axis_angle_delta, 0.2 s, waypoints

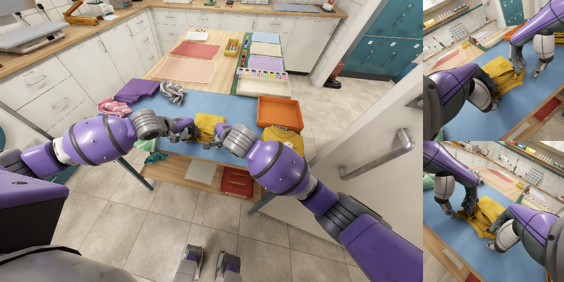R 456 67 36, 7 19 -98, 96 24 12, 24, tips 15 27 124, 21 66 125, 4 66 125, -12 67 122. L 457 173 36, 7 -19 -98, -97 24 -11, 25, tips 15 -27 124, 21 -66 125, 4 -67 125, -12 -67 121. Base. Camera 121 16 501, 58 13 -80, 21 -98 0

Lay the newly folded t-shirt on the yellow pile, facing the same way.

right position: -1.0 -0.2 0.5; gripper: 2.5; thumb: 0.0 0.0 0.0; index: 0.0 0.1 0.0; middle: 0.0 0.0 0.0; ring: 0.0 0.0 0.0
left position: -1.0 -0.2 0.5; rotation: 0.60 -0.76 -0.25 0.2; gripper: 2.5; thumb: 0.0 0.0 0.0; index: 0.0 0.0 0.0; middle: 0.0 -0.1 0.0; ring: 0.0 0.0 0.0
base: 0.0 0.0 0.0
